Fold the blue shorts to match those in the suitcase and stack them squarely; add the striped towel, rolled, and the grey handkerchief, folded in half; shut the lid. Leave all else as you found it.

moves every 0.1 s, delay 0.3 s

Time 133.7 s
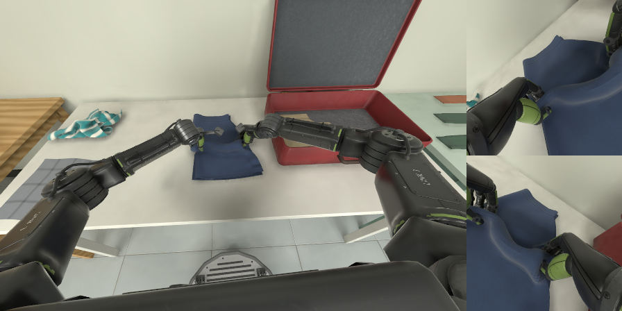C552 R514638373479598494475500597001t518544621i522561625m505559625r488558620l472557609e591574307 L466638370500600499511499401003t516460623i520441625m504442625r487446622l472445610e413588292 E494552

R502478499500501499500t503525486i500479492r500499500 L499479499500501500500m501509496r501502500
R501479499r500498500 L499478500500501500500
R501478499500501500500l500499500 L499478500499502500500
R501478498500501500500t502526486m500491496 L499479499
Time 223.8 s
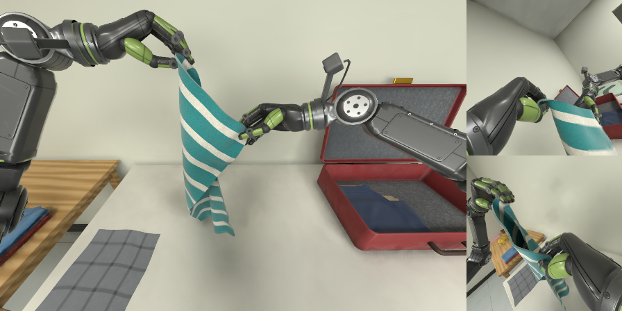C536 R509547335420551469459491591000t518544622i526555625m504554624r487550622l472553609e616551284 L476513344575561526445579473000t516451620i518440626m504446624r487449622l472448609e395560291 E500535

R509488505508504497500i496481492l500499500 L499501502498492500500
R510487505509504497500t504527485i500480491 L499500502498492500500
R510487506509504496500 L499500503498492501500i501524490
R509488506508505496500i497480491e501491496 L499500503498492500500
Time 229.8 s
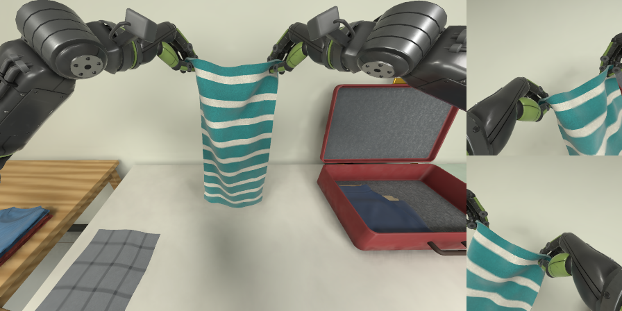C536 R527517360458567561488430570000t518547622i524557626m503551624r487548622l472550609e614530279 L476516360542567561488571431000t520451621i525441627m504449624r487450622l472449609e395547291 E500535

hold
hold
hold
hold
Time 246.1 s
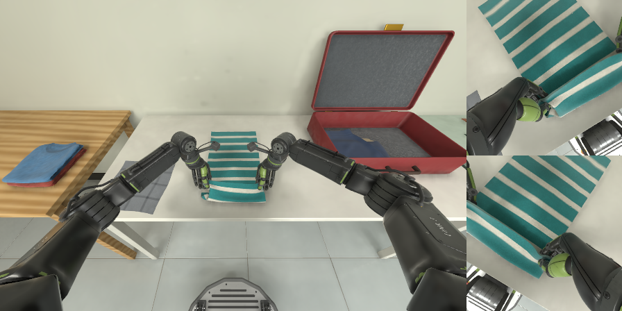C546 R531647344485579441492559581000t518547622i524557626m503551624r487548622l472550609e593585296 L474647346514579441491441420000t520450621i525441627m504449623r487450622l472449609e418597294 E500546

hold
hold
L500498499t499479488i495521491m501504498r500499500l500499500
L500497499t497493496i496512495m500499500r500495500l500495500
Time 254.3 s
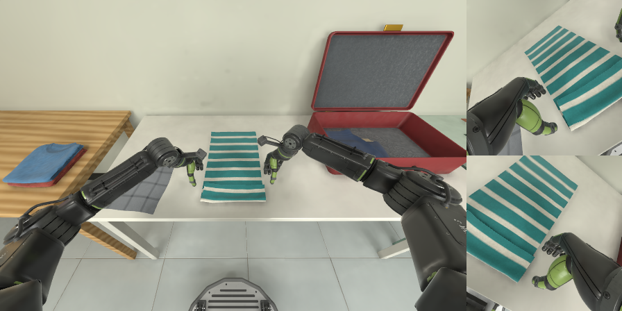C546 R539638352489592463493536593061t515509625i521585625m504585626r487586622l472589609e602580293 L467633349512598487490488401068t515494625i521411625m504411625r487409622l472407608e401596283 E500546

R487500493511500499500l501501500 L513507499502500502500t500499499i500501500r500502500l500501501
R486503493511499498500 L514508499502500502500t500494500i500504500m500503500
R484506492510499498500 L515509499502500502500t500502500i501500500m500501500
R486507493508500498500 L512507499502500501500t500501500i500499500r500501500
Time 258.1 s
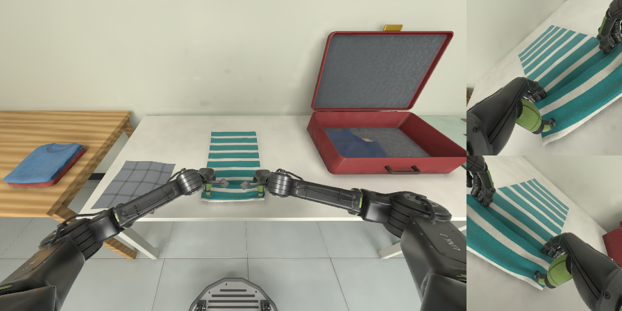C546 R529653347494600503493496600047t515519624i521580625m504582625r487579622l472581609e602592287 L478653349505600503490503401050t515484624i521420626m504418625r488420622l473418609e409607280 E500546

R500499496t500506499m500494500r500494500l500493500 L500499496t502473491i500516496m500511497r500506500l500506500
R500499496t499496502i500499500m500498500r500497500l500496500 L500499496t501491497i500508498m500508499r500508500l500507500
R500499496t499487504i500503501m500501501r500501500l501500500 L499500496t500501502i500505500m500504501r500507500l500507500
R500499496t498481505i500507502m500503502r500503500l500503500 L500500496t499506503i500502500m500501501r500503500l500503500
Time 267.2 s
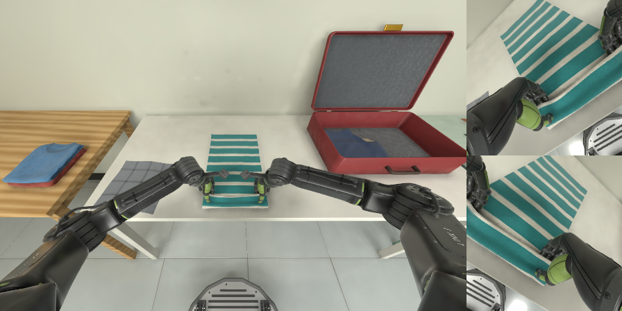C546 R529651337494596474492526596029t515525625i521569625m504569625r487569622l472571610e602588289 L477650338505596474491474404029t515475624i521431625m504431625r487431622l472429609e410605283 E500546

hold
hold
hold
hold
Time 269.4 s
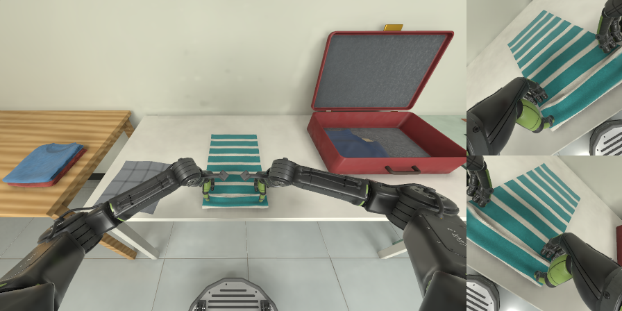C546 R529645336496598478490521597043t515518625i521576626m504576626r487576622l472579610e604586289 L477645337504598479488479403044t515483624i521423625m504423625r487423622l472421610e408603283 E500546

R503487469500496500500t500493500i500507500m500507500r500507500l501506500e512492493 L498486468500504500500t500507500i500494500m500494500r500494500l501497500
R503491468500495499500i500504500m500504500l500504500 L498491467499504500500i500496500m500496500r500496500l501497500
R502493467500496499500t500495500i500505500m500505500r500505500l500503500 L499494466499504500500t500504500i500496500m500496500r500496500l500496499
R500495466499496499500t500495500i500504500m500504500r501504500l500504499 L500495466500504501500t500504500i500496500m500496500r500496500l500496499
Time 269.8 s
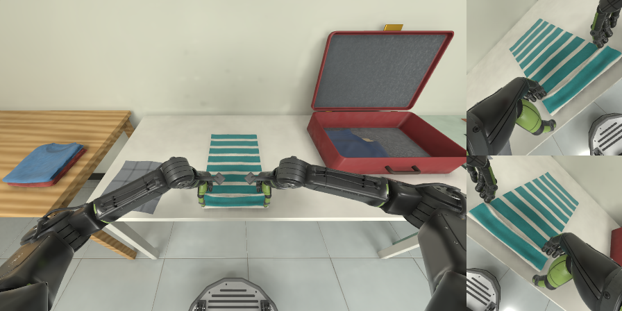C546 R530636326497598479484520597058t515511625i521583626m504584626r487584622l472587609e609582286 L476636326503598479482480404059t515490624i521416625m504416625r487415622l472414610e402601281 E500546

R499497466499496499500 L501496466500504501500l500497499
R498497467500496499500t500497500i500503500m500503500r500503500l500502499 L501497467500504501500t500503500i500497500m500497500r500497500
R498498472500497500500 L501498473l500498499
R498499480500498500500i500501500 L501498481499502500500m500499500r500499500
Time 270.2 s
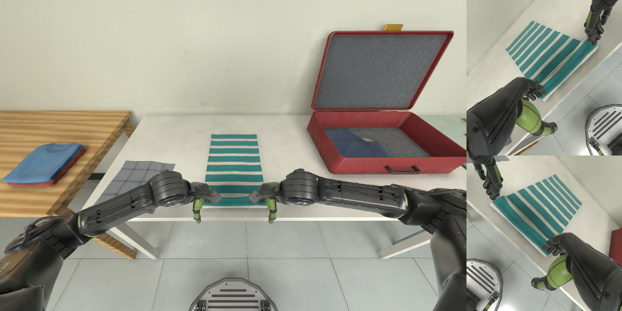C546 R531634313499598479479521596069t515505625i521589626m504589626r488589622l472591609e612581283 L476634313501598479478480405069t515495624i521411625m504411625r487411622l473411609e400601277 E500546

R499500489 L500499490
R499499497
L500500499
hold
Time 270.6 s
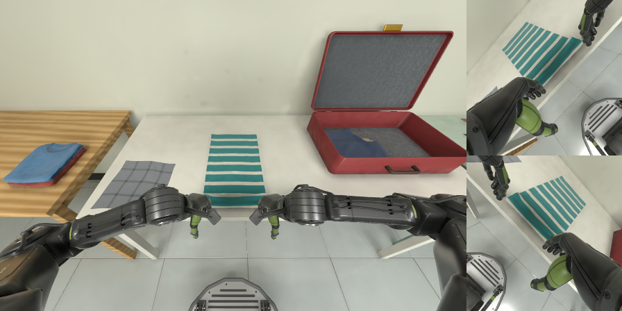C546 R530634303500598479475520595073t515503625i521591626m504591626r487591622l473589609e613583281 L476633303500598479474480406073t515497624i521409625m504409625r487409622l473411609e398602274 E500546

R500499499
Lt517490501i501491499m500496500r500499500
Lt543469495i502476494m500485500r500490499l498496499
Lt554444479i504461482m500461494r498475495l495487494
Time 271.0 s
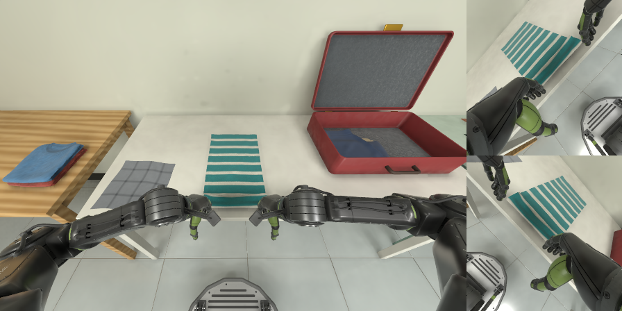C546 R530634303500598479475521595073t515503625i521591626m504591626r487591622l473589609e613583281 L476634303500598479474479406073t515497624i521409625m504409625r487409622l473411609e398602274 E500546

Lt536428461i504463477m500452484r496457483l491476486
Lt495428454i503476482m500460478r496464482l489471479
Lt486456470i502489490m500479484l492479481
Lt485481487i501494494m500490491r499490491
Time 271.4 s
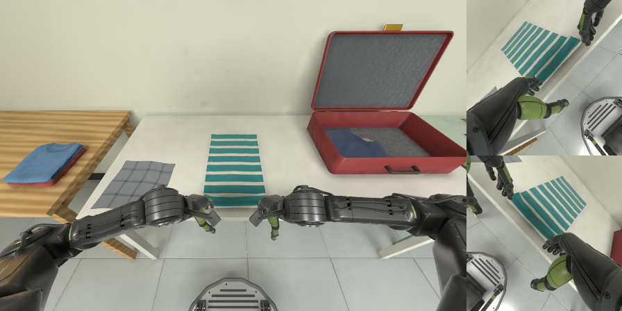C546 R530634303500598479475521595073t515503625i521591626m504591626r487591622l473589609e613583281 L476634303500598478474479406057t575442604i525370609m504369619r485380616l469399604e398602274 E500546

Lt492494497m501497497r499494494
Lm501498499
Rt517509501i500509498m500504500
Rt544531495i502522494m500514500r499510499l499505499
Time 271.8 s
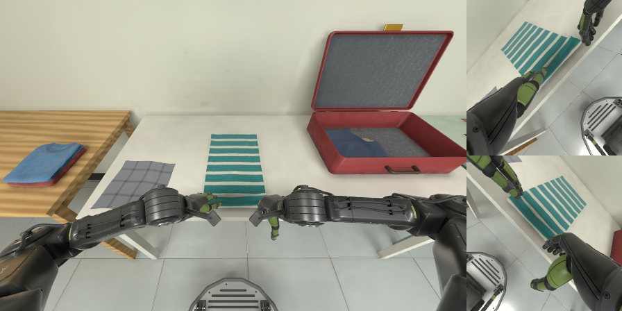C546 R530634303500598479475521595073t515503625i521591626m504591626r487591622l473589609e613583281 L476634303500598479474479406030t559397574i527357597m504347602r483357599l461380589e398602274 E500546

Rt554556478i504541481m500539494r498521496l495513494 Lt501500500m500499499
Rt535572460i505541474m500548484r497541485l491524486 Lm500499498
Rt496571455i503525481m500536482r497536483l490526481
Rt484544471i502510490m500517488r498522486l493516486
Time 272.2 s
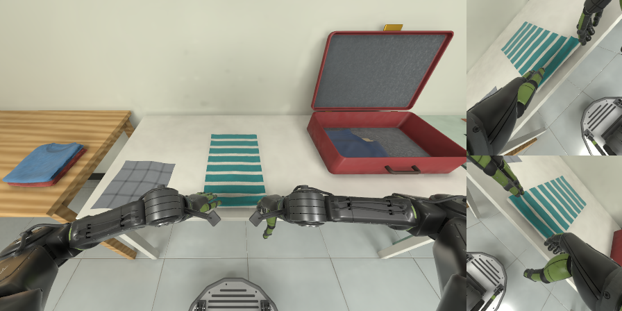C546 R530634303501598479475521595066t560533619i523616618m504611626r486603621l471595607e613583281 L476634303500598479474479406030t557396574i527357597m505346602r482355598l461380589e398602274 E500546

Rt485521485i501504496m501509492r499510491 Lt498500500m500499498
Rt492506496m501506494r499508492l498504495 Lm500499498
R500500498t495502500i500501499m500505495 Lm500498497
R500503495 L500502496
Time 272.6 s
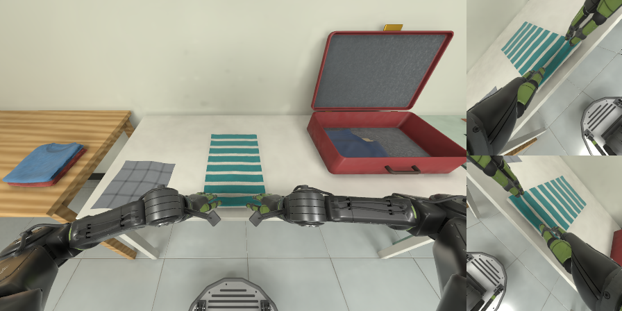C546 R530634303500598479475521595028t560602575i527642598m504648607r483639603l461619589e613583281 L476634303500598479474479406029t556396574i527357597m505348604r482355598l461380589e398602274 E500546

R500507492l500501499 L500507491m500497496
R500512488 L500512487
R499516485e500507495 L500516486
R499519487 L501520488
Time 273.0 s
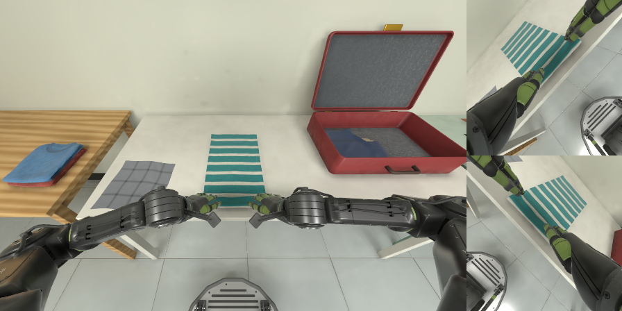C546 R530636301500598479475521595029t555604575i527643597m504653602r483645597l460622586e613584281 L476635301500598479474479406028t555396574i527357597m505349606r482355598l461380589e398603273 E500546

R500521490 L500522490
R500523494499500500500 L500523494e497504491
R500523497 L500522498e498503493
R500519499 L500518499e499503494
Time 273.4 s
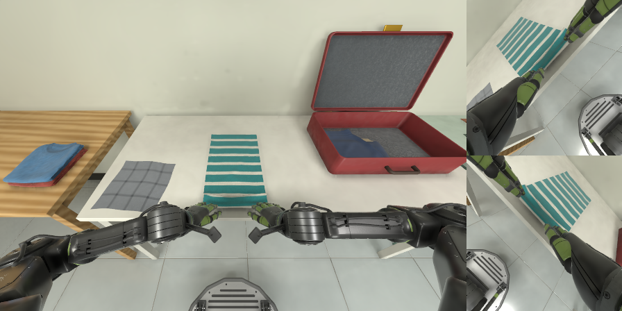C546 R530645296501598479475521595029t555604575i527643597m504653602r483645597l460623585e613589278 L476644297499598478474479406028t555396574i527357597m505349606r482355598l461380589e397606267 E500546

R500512500 L500513499
R500506499 L500507499
hold
hold
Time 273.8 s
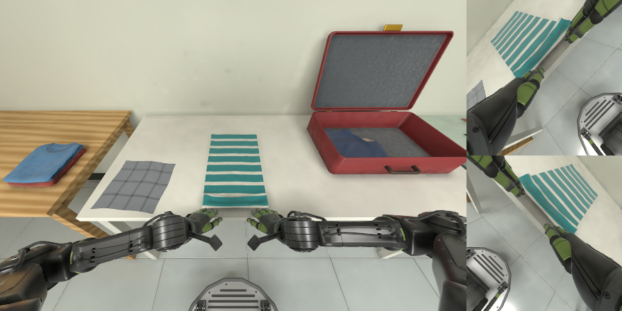C546 R530652296501598478475521594029t555604575i527643597m504653602r483645597l460623585e613591276 L476651296499598478474479406028t555396574i527357597m505349606r482355598l461380589e396607265 E500546

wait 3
R500499500 L500499500
hold
L500499500
hold
Ll499498497
L500499500
R499500501 L500500501
R499501503 L500501503
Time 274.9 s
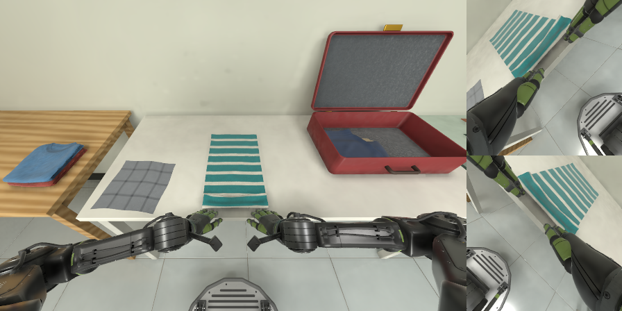C546 R530653296501598478475521594029t555604575i527643597m504653602r483645597l460623585e613592276 L476653296499598479474479406028t555396574i527357597m505349606r482355598l461379588e396607265 E500546

R500501506 L500501505
R500501508501501500500 L500501507
R500499508 L500499508
R500496508 L500496507
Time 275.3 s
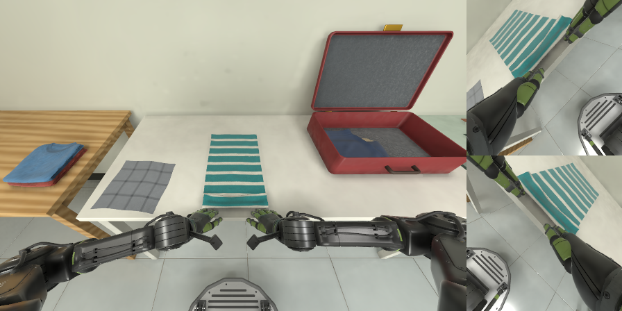C546 R529654297501598478475521594029t555604575i527643597m504653602r483645597l460623585e612592276 L476653298499598479474479406028t555396574i527357597m505349606r482355598l460380588e396607265 E500546

R500494507 L500493506501499500500
R500492506501500501500 L500492505
R500491504502500501500 L500491505502500500500
R500490503 L500491504
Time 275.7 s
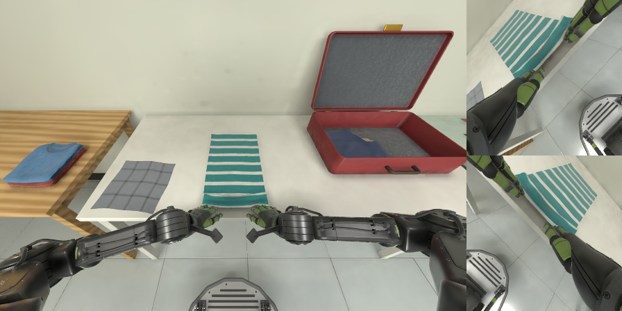C546 R529653301500598479476521595029t555604575i527643597m504653602r483645597l460623585e612591277 L476652301500598479474480406028t555396574i527357597m505349606r482355598l460380588e397607267 E500546

R500491503502500500500 L499491504502500499500
R500491505503500501500 L500491504503500499500
R500492506503500501500 L500492505503500500500
R501493506 L500493506502500500500
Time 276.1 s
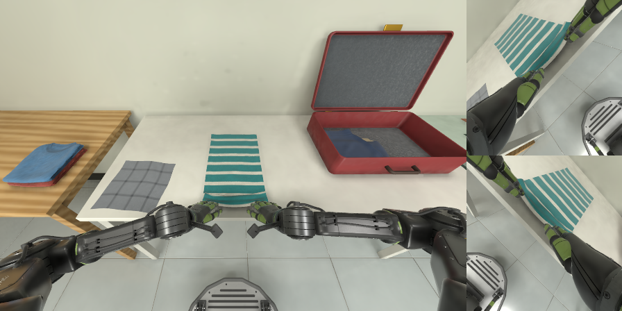C546 R529649303500598481476518595029t555604575i527643597m504653602r483645597l460623585e612590278 L476649304500598481474482405028t555396574i527357597m505349606r482355598l460379588e397606268 E500546

R500495504502500500500 L500494505502500499500
R500496503 L500496504
hold
R500499500
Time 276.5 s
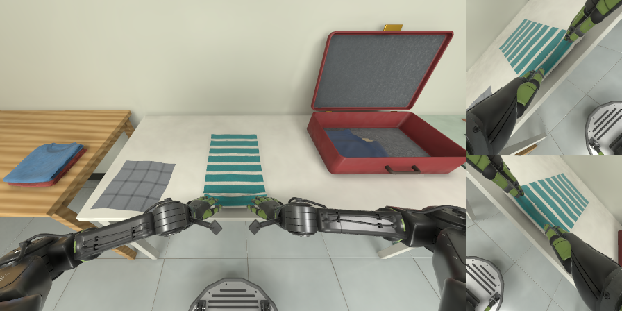C546 R530647306499599484476515596029t555604575i527643597m504653602r483645597l460623585e613589278 L476646306501599484474485405028t555396574i527357597m505349606r482355598l460379588e397605269 E500546

hold
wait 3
R500498496e501496501 L500498496
R500498492 L500498492
R500498488499500500500 L499498489499500500500
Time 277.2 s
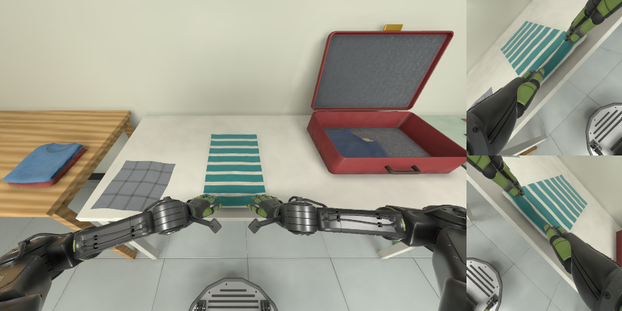C546 R530646307499599485476514596029t555604575i527643597m504653602r483645597l460623585e613588278 L477646307501599485474486404028t555396574i527357597m505349606r482355598l460379588e397605269 E500546

R500499485498499500500 L499498486498501501500
R500500485498499500500 L500499485
R500502485 L500502485499500500500
R500506487499500500500 L500507487
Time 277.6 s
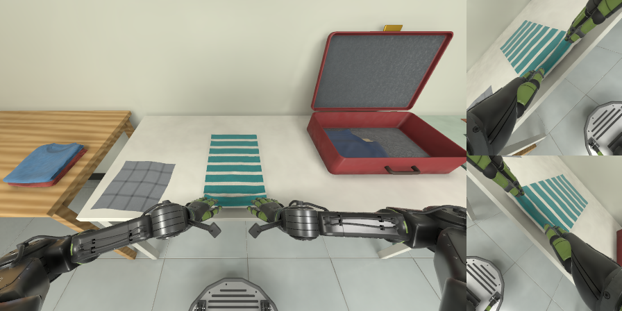C546 R530646302499599484475515596029t555604575i527643597m504653602r483645597l460623585e614588277 L476645303501599484474484405028t555396574i527357597m505349606r482355598l460379588e396605268 E500546

R500510489 L500511490499500500500
R500513494 L500513494
R500514498 L500514498
R500512500 L500512500
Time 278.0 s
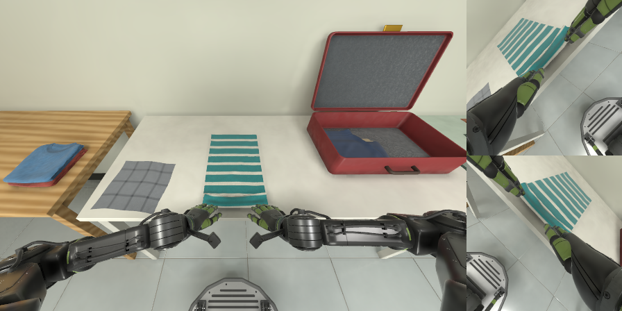C546 R530648297499598482475517595029t555604575i527643597m504653602r483645597l460623585e614590276 L476648298501598483474483405028t555396574i527357597m505349606r482355598l460379588e396606266 E500546

R500509499 L500508500
L500504500l500498497
hold
R500499500 L500499499
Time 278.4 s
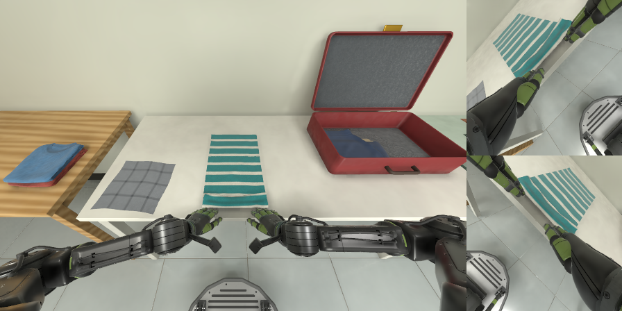C546 R530655297499598482475517595029t555604575i527643597m504653602r483645597l460623585e613593274 L476654297500598482474483405028t555396574i527357597m505349606r482355598l460379588e396608263 E500546

hold
hold
R500499501 L500499501e499498504
R500500503 L500499502
R500500505 L499500504
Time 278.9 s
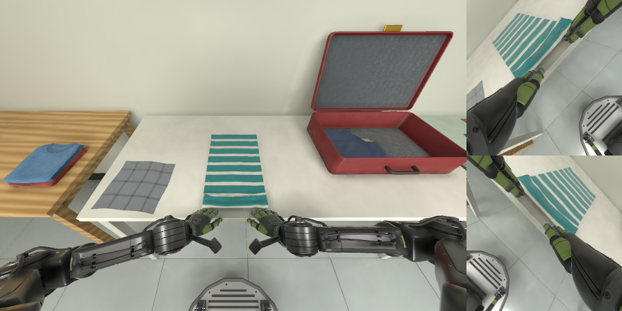C546 R530655297499598482475517595029t555604575i527643597m504653602r483645597l460623585e613593274 L476654297500598482474483405028t555396574i527357597m505349606r482355598l461379588e396608263 E500546

R500500506500501499500 L500500506
R500500506 L500500507
R500500506 L500499507
R500499506 L500498506
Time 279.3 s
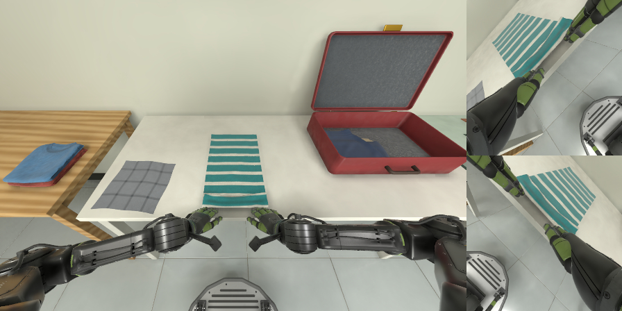C546 R530655298499598482475517595029t555604575i527643597m504653602r483645597l460623585e613593274 L476654299500598482474483405028t555396574i527357597m505349606r482355598l461379588e395607264 E500546

R500499507e499495505 L500499506
R500498507 L500499506
R500498506 L500498507
R500498506 L500497506
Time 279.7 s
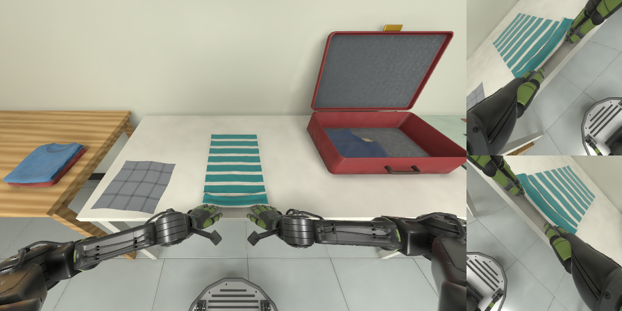C546 R530655302499598482476517595029t555604575i527643597m504653602r483645597l460623585e612592276 L476654303500598482474483405028t555396574i527357597m505349606r482355598l461379588e396607266 E500546

R500497506 L500497506501499500500
R500496505501500500500 L500496506
R500495505 L500495505501500500500
R500495505501500500500 L500495505
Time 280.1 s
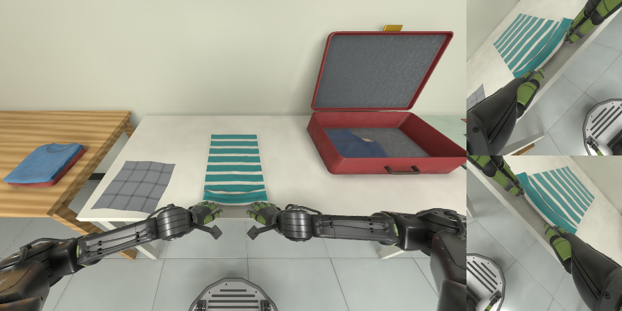C546 R530655305500598482476517595029t555604575i527643597m504653602r483645597l460623585e612591277 L476654306501598482474483405028t555396574i527357597m505349606r482355598l461379588e397606267 E500546

R500495505 L500495505501500500500
R500494505502500501500 L500494504
R500494505 L500494504502500499500
R500495503 L500495503
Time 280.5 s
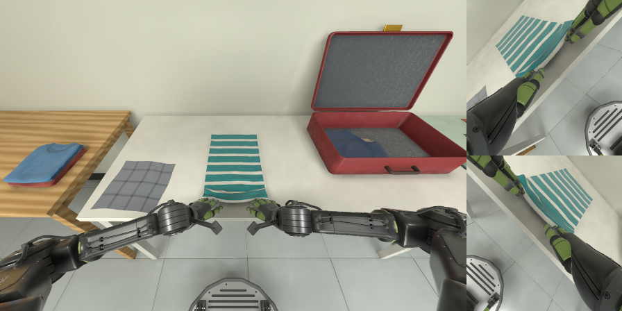C546 R530653307500599483476516596029t555604575i527643597m504653602r483645597l460623585e612590278 L476652308501599484474484405028t555396574i527357597m505349606r482355598l461379587e397606268 E500546

R500497502501500500500 L499497502
hold
hold
R500499499 L500499499
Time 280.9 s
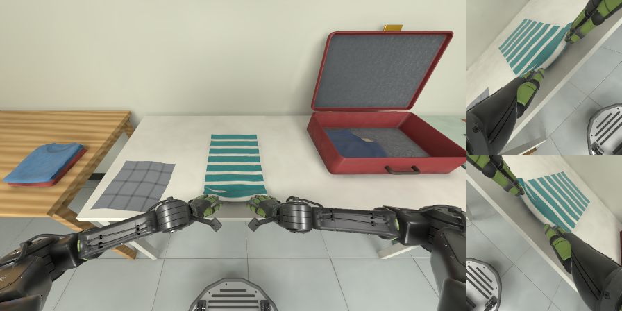C546 R530651310499599485475514596029t555604575i527643597m504653602r483645597l460623585e612589278 L476650310501599485474486404028t555396574i527357597m505349606r482355598l461379587e397605269 E500546

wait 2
R500498500501500500500 L500498500501500500500
R500497502502500501500 L500497502502500500500
R500496504503500501500 L501497504503500499500
R500497505504500501500 L501497506505500499500l499498497
R500498505505500501500 L500498506505500499500
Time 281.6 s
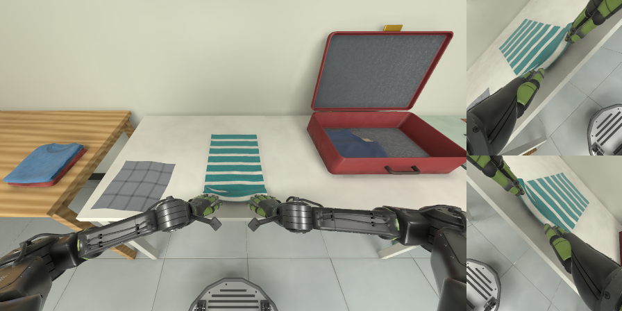C546 R530651310498599486475513596029t555604575i527643597m504653602r483645597l460623585e613589278 L476650310501599486474487404028t555396574i527357597m505349606r482355598l461378587e397605269 E500546

R500500506505500501500 L500500506504500498500
R500501506504500501500 L500501506504500498500
R500501506504500501500 L500501506505500499500
R500501506505500501500 L500501506505500499500
